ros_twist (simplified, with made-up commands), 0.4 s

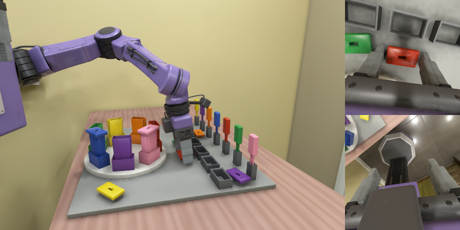R 334 -130 1177, 0 0 -100, 0 -100 0, 94. L 594 187 898, 13 5 -99, 37 -93 0, 66. Base. Camera 646 -385 1174, -14 95 -27, 99 14 -1

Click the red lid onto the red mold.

right_twist: {linear: {x: 0.000, y: 0.000, z: 0.000}, angular: {x: 0.00, y: 0.00, z: 0.00}}
right_gripper: {position: 0.094}
left_twist: {linear: {x: 0.000, y: 0.000, z: -0.001}, angular: {x: 0.00, y: 0.00, z: 0.00}}
left_gripper: {position: 0.043}
cmd_vel: {linear: {x: 0.000, y: 0.000}, angular: {z: 0.000}}
